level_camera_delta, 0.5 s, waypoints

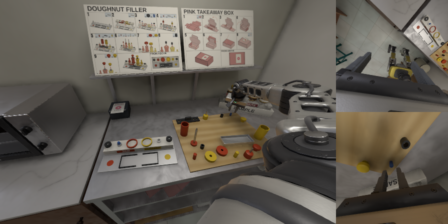R 431 427 611, 23 93 29, -79 0 62, 25. L -335 17 21, 0 100 0, 79 0 61, 110. Base. Head -38 36. Camera 486, 0 59 81, 100 0 0

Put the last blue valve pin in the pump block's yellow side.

R500522500500500500500 L500500500 B500500500 E500500
